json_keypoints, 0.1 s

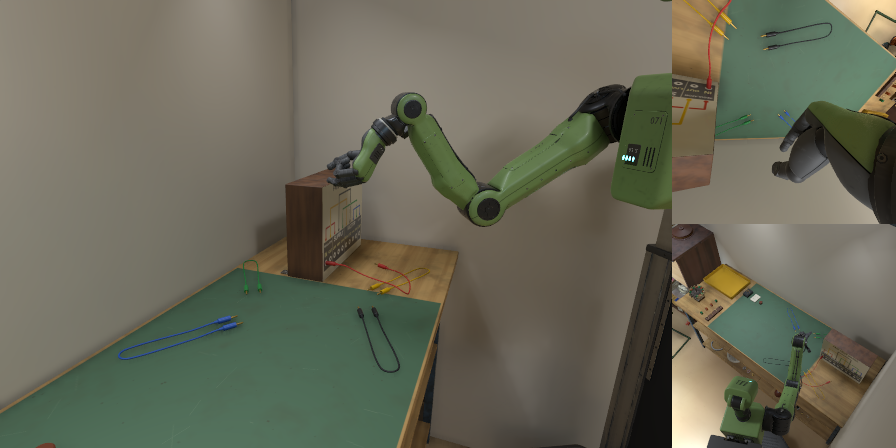R 689 -231 324, 82 -50 -28, 9 59 -80, 9, tips 15 30 124, 16 64 125, 6 43 74, -10 40 66. Base. Camera 780 705 478, -10 -95 -28, -99 11 1
{"arm": {"points": [590.6, -170.4, 357.9, 687.4, -239.4, 335.8, 690.0, -222.5, 312.9], "thumb": [15.1, 29.9, 124.5], "index": [15.5, 63.7, 125.1], "middle": [5.9, 43.2, 74.0], "ring": [-10.1, 39.9, 66.0]}, "base": [0.0, 0.0, 0.000]}

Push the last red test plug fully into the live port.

{"arm": {"points": [592.0, -178.1, 345.9, 684.5, -252.4, 322.7, 688.6, -234.8, 300.6], "thumb": [15.0, 30.0, 124.5], "index": [15.4, 63.9, 125.1], "middle": [5.8, 43.1, 73.9], "ring": [-10.1, 40.2, 65.6]}}
